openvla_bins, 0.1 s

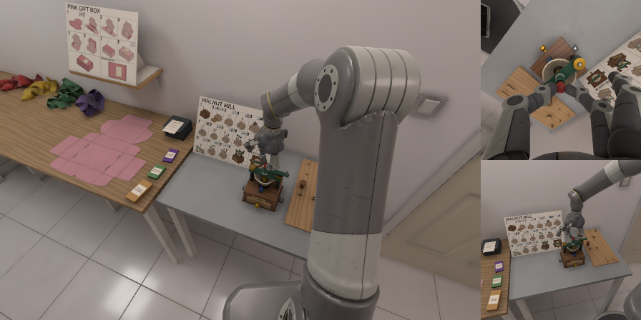R 104 11 902, -1 64 76, -39 -71 59, 12, tips 0 -19 175, 30 95 176, 0 17 177, -30 94 176. Base. Camera 901, 0 -67 -74

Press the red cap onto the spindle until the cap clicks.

128 130 130 128 128 128 0 128 128 128 128 128 128 128 128 128 128 128 128 128 128 128
